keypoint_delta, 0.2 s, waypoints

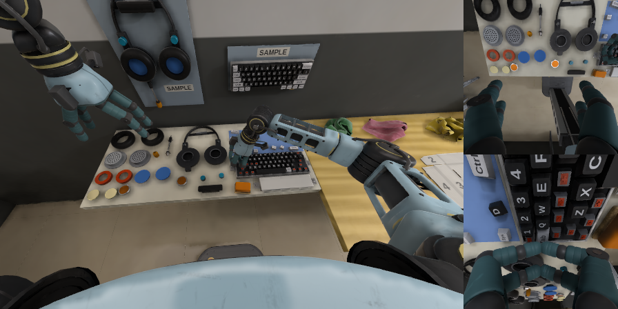R 8 523 341, -35 94 -2, 5 0 -100, 0, tips 19 -5 108, 19 7 108, -19 6 109, -19 -6 109. L -265 255 251, 0 100 0, 100 0 8, 112, tips 19 66 131, 19 -66 131, -19 -66 131, -19 66 131. Camera 557, 0 82 57, 100 0 0

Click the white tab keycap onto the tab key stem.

R505490504505499523495499515t500495501i500504501m500505500r500496500 L500499499500501500500501499
